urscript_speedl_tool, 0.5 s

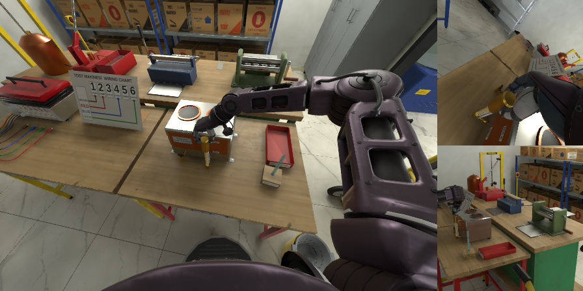R -52 426 356, 0 100 0, -99 0 17, 28, tips 12 20 104, 20 61 105, 5 60 105, -9 36 47, -18 35 42. Base. Camera 652, 0 79 61, 100 0 0

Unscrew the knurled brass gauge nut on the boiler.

speedl(in_tool([0.003, 0.002, 0.000, 0.17, 0.05, 1.29]), a=5)
rq_move(125)
set_thumb([0.002, -0.011, 0.000])
set_index([0.001, 0.010, 0.000])
set_middle([0.000, 0.014, 0.000])
set_ring([-0.001, -0.003, 0.010])
set_little([0.000, -0.002, 0.008])
set_base([0.000, 0.000, 0.000])
